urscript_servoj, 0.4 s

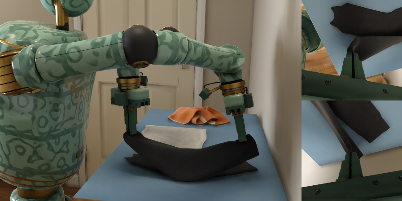R joints 118 5 -114 62 -106 88 -145, 658 -58 918, 24 -9 -97, 12 99 -6, 2. L joints 115 1 -94 113 126 -98 22, 346 -66 920, 6 -3 -100, 87 -49 6, 2. Torso joints 224. Base. Camera 591 -1036 1217, -19 96 -21, 98 19 1
servoj([2.0584, 0.0893, -1.9907, 1.0758, -1.8481, 1.5288, -2.5263]) # right
rq_move(250) # right
servoj([2.0129, 0.0165, -1.6426, 1.9686, 2.1957, -1.7050, 0.3778]) # left
rq_move(250) # left
set_torso([0.224])
set_base([0.000, 0.000, 0.0000])

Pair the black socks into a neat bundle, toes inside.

servoj([1.9916, -0.0727, -1.9860, 0.9310, -1.8528, 1.5149, -2.5156]) # right
rq_move(255) # right
servoj([1.9698, 0.1584, -1.6890, 2.1370, 2.1214, -1.6930, 0.4288]) # left
rq_move(252) # left
set_torso([0.222])
